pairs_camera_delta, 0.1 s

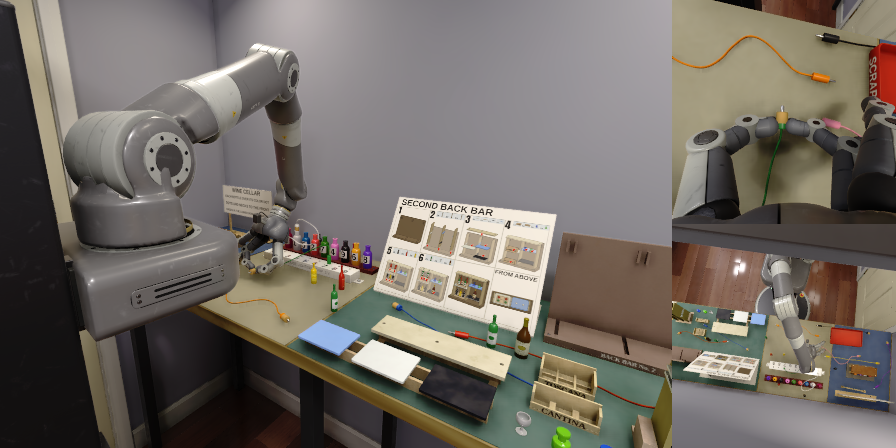R -243 138 1006, -38 90 -21, -84 -25 48, 8, tips 0 -19 158, 30 106 171, 0 12 160, -30 111 168. Base. Camera 1275, 1 -97 -25

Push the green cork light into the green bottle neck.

position x=+15 y=-24 z=+5 rotation rx=+5.2 ry=-0.7 rz=-4.1 grip=-8 thumb thumb_x=+0 thumb_y=+9 thumb_z=-4 index index_x=+0 index_y=-8 index_z=+5 middle middle_x=+0 middle_y=-15 middle_z=-8 ring ring_x=+0 ring_y=-8 ring_z=+5
